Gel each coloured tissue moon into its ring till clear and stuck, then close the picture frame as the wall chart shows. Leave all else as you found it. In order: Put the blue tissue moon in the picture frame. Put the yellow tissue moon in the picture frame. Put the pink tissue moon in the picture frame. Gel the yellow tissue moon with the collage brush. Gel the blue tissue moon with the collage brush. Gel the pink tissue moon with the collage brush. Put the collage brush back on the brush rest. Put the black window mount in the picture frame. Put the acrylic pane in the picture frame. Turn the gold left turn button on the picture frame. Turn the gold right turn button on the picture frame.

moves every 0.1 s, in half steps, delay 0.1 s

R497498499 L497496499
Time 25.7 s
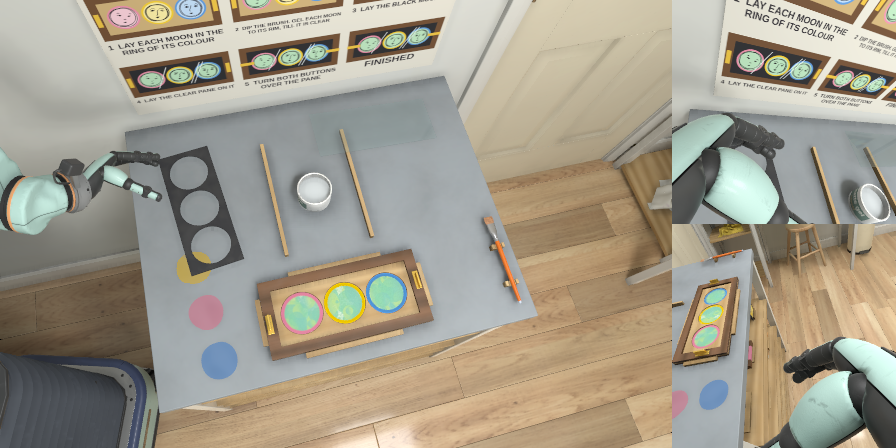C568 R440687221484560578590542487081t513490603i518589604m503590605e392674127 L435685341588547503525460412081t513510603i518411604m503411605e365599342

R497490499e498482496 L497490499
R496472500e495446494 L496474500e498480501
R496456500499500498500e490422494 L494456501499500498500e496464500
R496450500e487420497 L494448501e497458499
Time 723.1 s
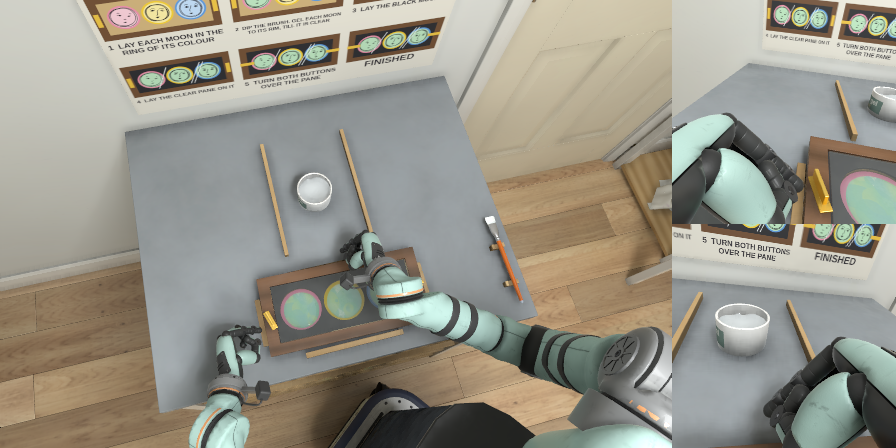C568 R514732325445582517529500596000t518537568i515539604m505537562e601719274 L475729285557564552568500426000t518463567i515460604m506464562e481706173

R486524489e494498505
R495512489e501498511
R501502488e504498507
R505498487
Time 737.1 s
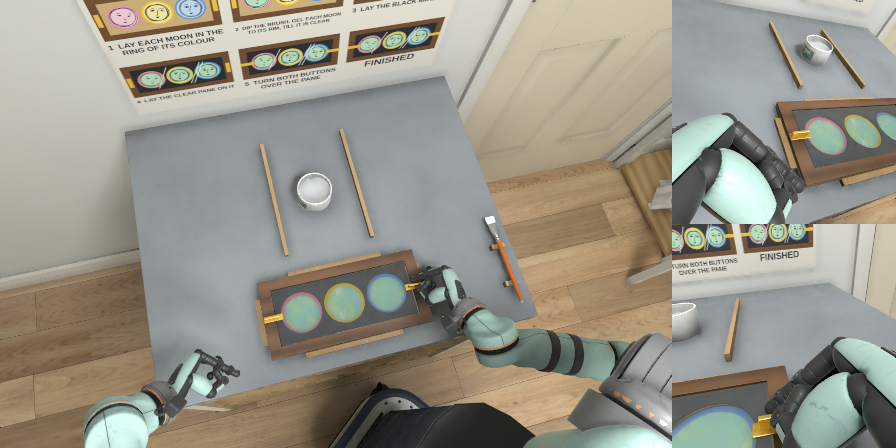C568 R550733312427565521528500596000t518537568i515540605m505537562e648705265 L467713266584554494518461410000t518463567i515461604m506464562e460684178

R502458526500502500500e498496523
R512448537500506500500e500494527
R523442551500512500500e498496523
R533444562499518498500e495500521
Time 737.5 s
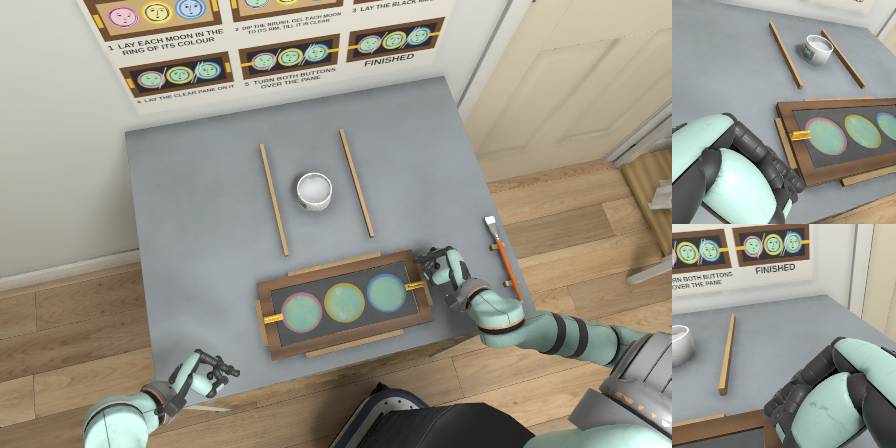C568 R552723321428565524533501595000t518537568i515540604m505537562e648704270 L468713266584554494518461410000t518463567i515461604m506464562e460684178

R540450567499522498500e491502518
R542454566501524497500e486506516
R538458559500522496500e484508517
R529468544501518497500e485506514
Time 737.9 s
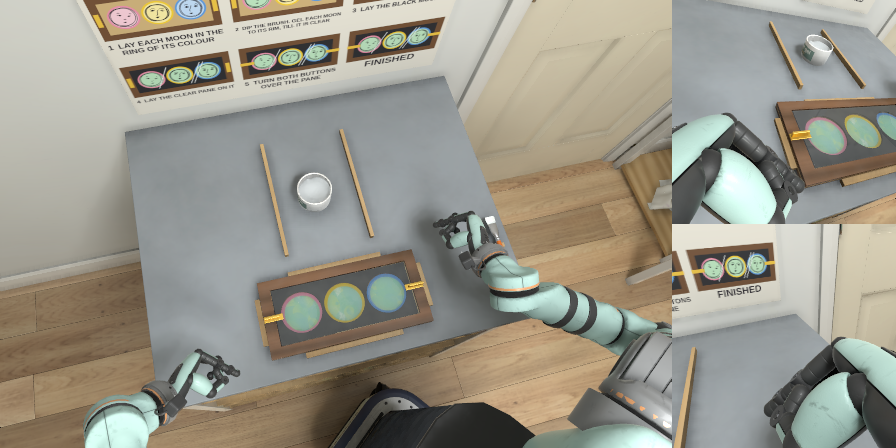C568 R561713336434567535547501588000t518537568i515540604m505537562e646704274 L467713266584554494518461410000t518463567i515461604m506464562e460684178

R519478529502512499500
R512488514
R504496503500502500500
hold
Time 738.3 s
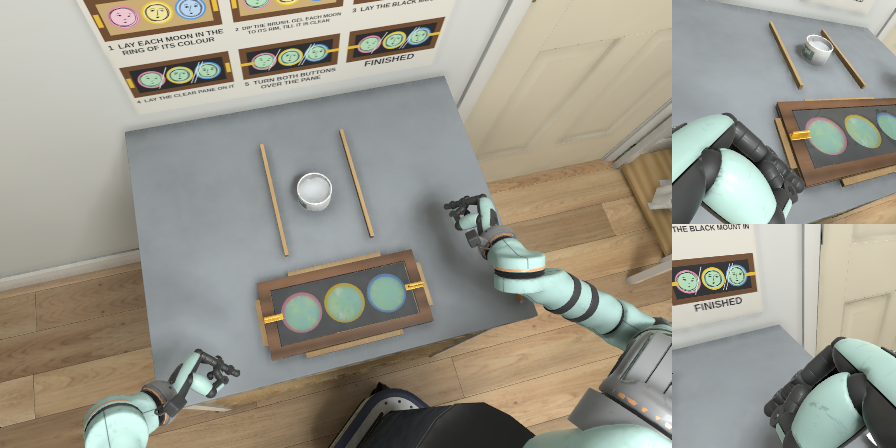C568 R564711341436567538552500586000t518537568i515540604m505537562e645704276 L468713266584554494518461410000t518463567i515461604m506464562e460684178

hold
hold
Rt500500506i499508502m500500503
Rt498493524i498523504m500502518
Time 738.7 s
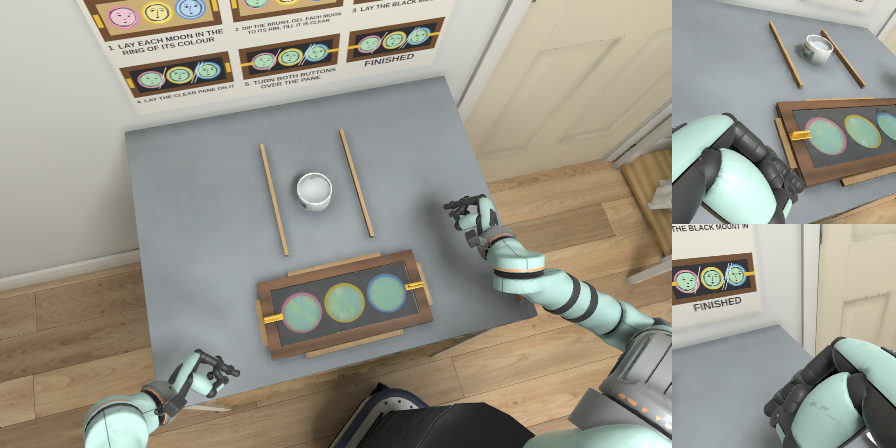C568 R564711341436567539552500585000t518537568i515540604m505537562e645704275 L467713266584554494518461410000t518463567i515461604m506464562e460684178

Rt496473535i501538502m499519535
Rt496457528i502539499m498546537
Rt497462513i504529496m499545523
Rt499476500m500530508
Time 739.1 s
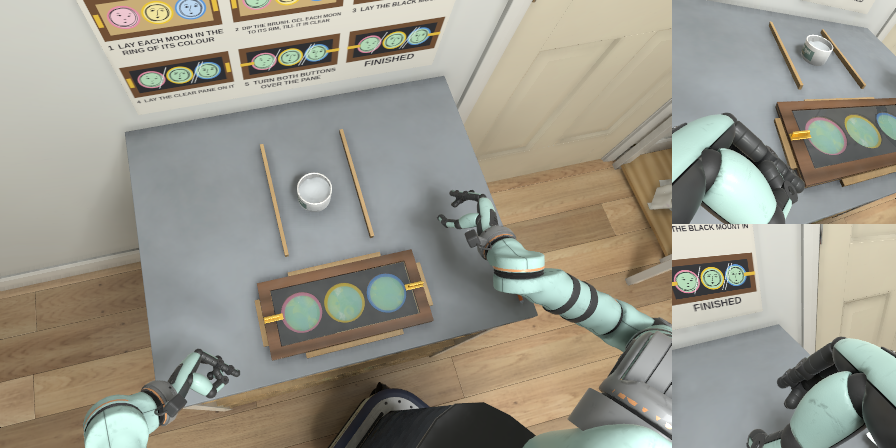C568 R564711341436567539552500585065t513500605i516582606m503574605e645704275 L467713266584554494518461410000t518463567i515461604m506464562e460684178

Rt499490498m500516500
hold
hold
Rt500499500
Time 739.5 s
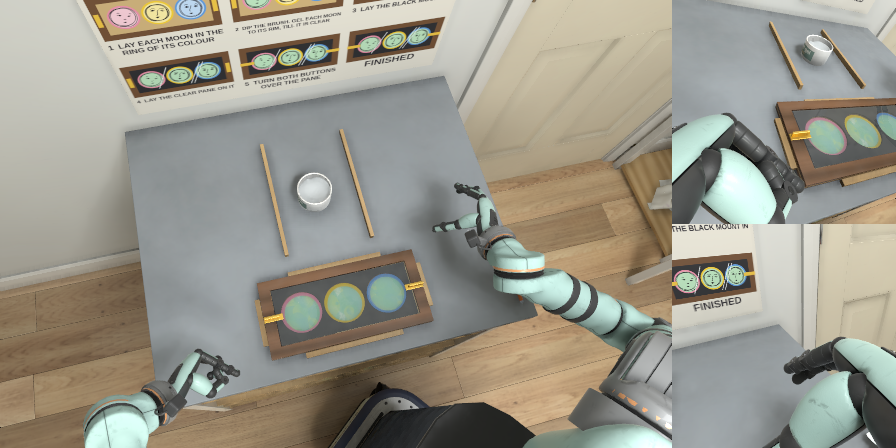C568 R564711340436567539552500585081t512490603i517589604m503589605e645704275 L468713266584554494518461410000t518463567i515461604m506464562e460684178

Lt500499506i499491503m499500504
Lt498506523i499475504m499499517
Lt496525535i500464502m498481535
Lt496545528i503461498m498453537
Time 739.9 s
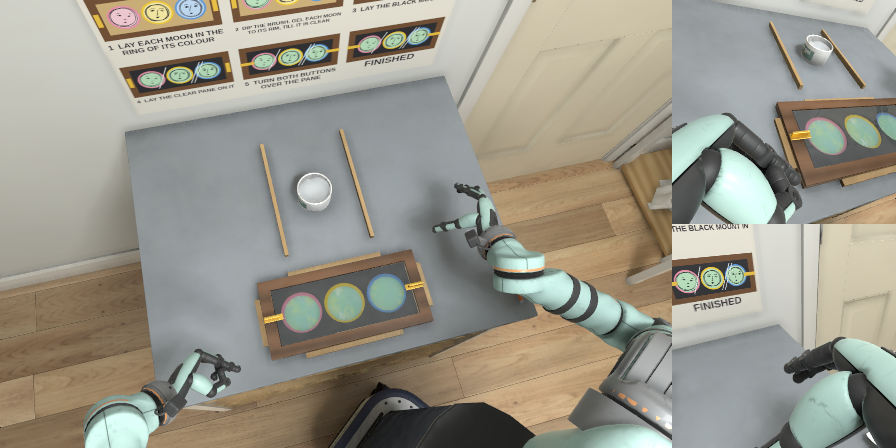C568 R564711340436567539552500585081t512489603i517589604m503590605e645704275 L468713266584554494518461410000t517465582i514447608m505464574e460684178

Lt497540514m499455524
Lt499525501i503482496m500466507
Lt500510498m500484500
Lt500504499
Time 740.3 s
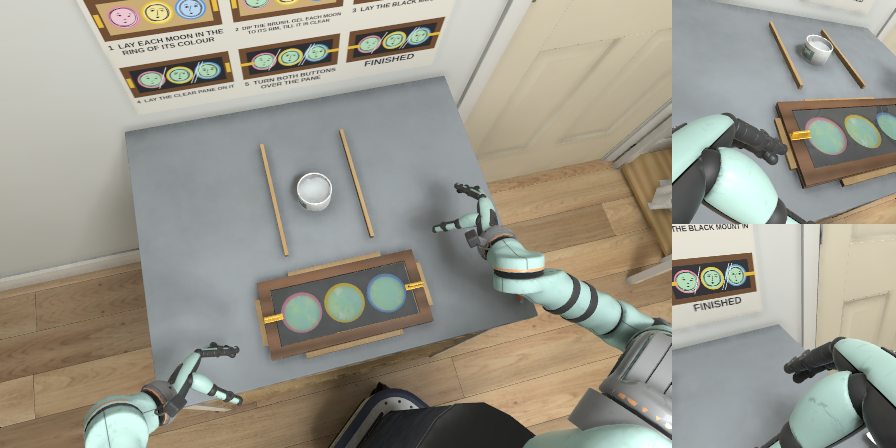C568 R564711340436567539552500585081t512489603i517589604m503590605e645704275 L467713266584554494518461410081t513509604i517415606m503413606e460684178

hold
hold
hold
hold
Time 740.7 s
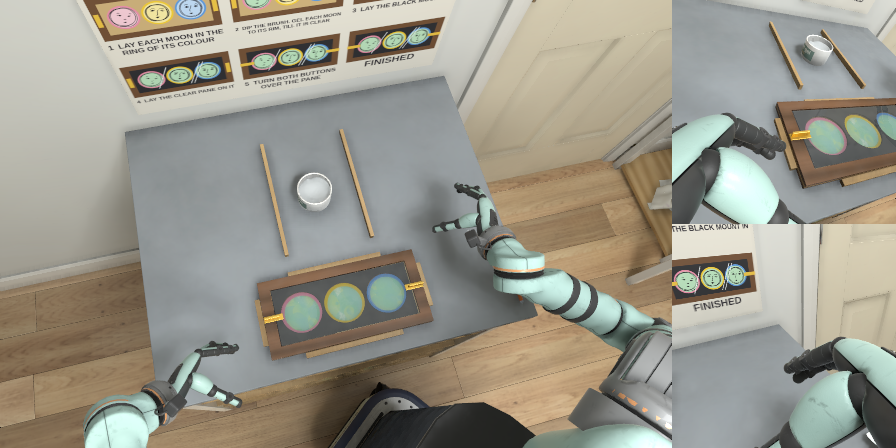C568 R564711340436567539552500585081t512489603i517589604m503590605e645704275 L468713266584554494518461410081t513511603i518414605m503411606e460684178

Li500497499
hold
hold
hold
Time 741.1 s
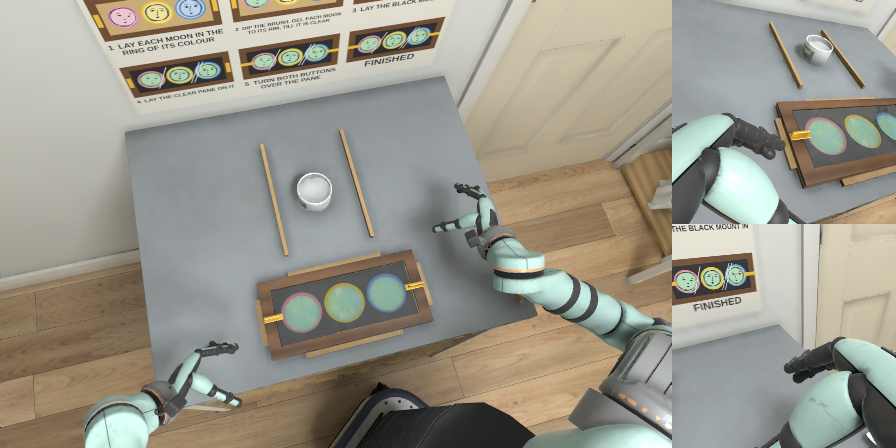C568 R564711340436567539552500585081t512489603i517589604m503590605e645704275 L467713266584554494518461410081t513511603i518412605m503411606e460684178

hold
hold
hold
hold
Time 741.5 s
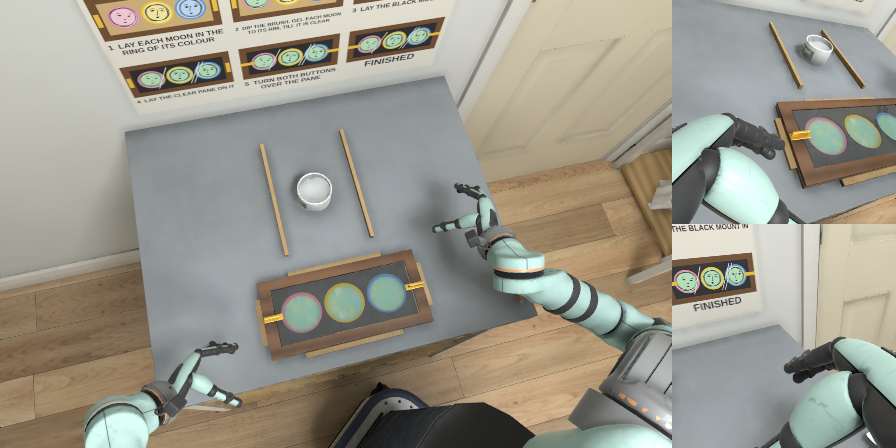C568 R564711340436567539552500585081t512489603i517589604m503590605e645704275 L467713266584554494518461410081t513511603i518412605m503411606e460684178

hold
hold
hold
hold
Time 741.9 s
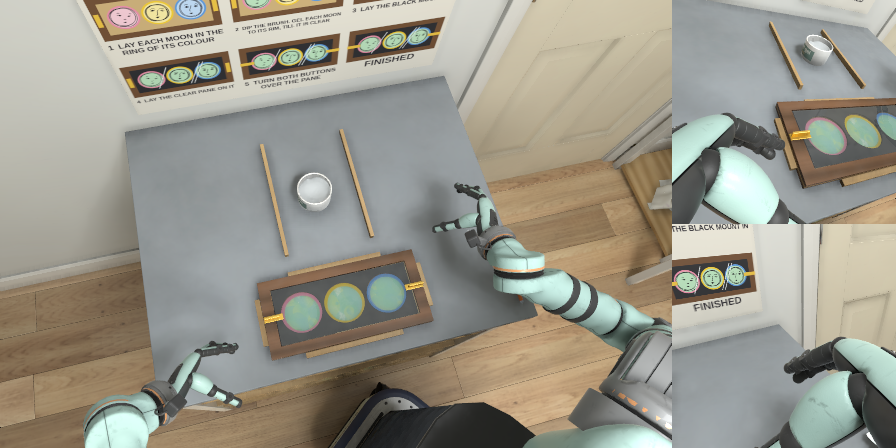C568 R564711340436567539552500585081t512489603i517589604m503590605e645704275 L467713266584554494518461410081t513511603i518412605m503411606e460684178

done
